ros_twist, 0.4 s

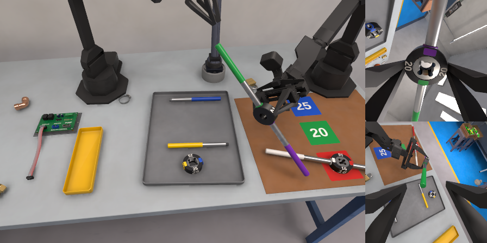R 293 -58 391, 44 46 -77, 90 -30 33, 66. L 405 84 189, 77 -64 -4, 51 56 65, 59. Camera 839 -132 647, -67 -1 -75, 2 100 -2

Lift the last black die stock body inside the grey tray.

right_twist: {linear: {x: 0.009, y: 0.002, z: -0.016}, angular: {x: -0.18, y: -0.12, z: 0.26}}
right_gripper: {position: 0.066}
left_twist: {linear: {x: 0.000, y: 0.013, z: 0.005}, angular: {x: 0.31, y: -0.09, z: -0.05}}
left_gripper: {position: 0.049}
